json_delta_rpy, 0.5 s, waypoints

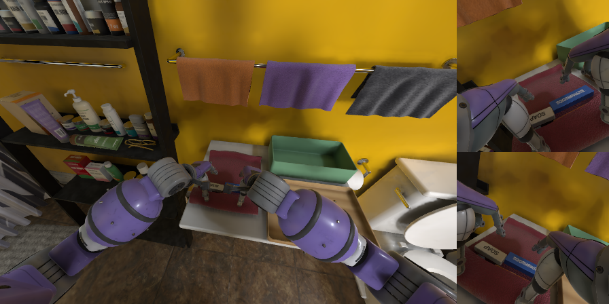R 471 13 65, 5 21 -98, 100 0 5, 96, tips 15 -9 124, 23 101 126, 7 103 125, -10 40 66. L 471 127 65, 5 -21 -98, -100 0 -5, 96, tips 15 9 124, 23 -99 126, 7 -103 125, -10 -40 66. Base. Head 9 45. Camera 174 13 533, 70 11 -70, 16 -99 0

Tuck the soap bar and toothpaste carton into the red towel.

{"right": {"position": {"x": -3.3, "y": 0.5, "z": -3.2}, "rotation": {"roll": -0.1, "pitch": 0.1, "yaw": 0.0}, "thumb": {"thumb_x": 0.1, "thumb_y": 0.1, "thumb_z": 0.2}, "index": {"index_x": 0.0, "index_y": 1.8, "index_z": -0.3}, "middle": {"middle_x": 0.0, "middle_y": 0.2, "middle_z": 0.0}, "ring": {"ring_x": 0.0, "ring_y": 0.4, "ring_z": -0.2}}, "left": {"position": {"x": -4.0, "y": -1.0, "z": -3.0}, "rotation": {"roll": 0.0, "pitch": 0.1, "yaw": -0.1}, "thumb": {"thumb_x": 0.2, "thumb_y": 0.1, "thumb_z": -0.2}, "index": {"index_x": 0.3, "index_y": -4.5, "index_z": -1.6}, "middle": {"middle_x": -0.1, "middle_y": 0.7, "middle_z": 0.0}, "ring": {"ring_x": 0.0, "ring_y": 0.0, "ring_z": -0.3}}, "base": {"forward": 0.0, "left": -0.1, "turn_left": 0.0}, "head": {"pan": 0.1, "tilt": 0.0}}
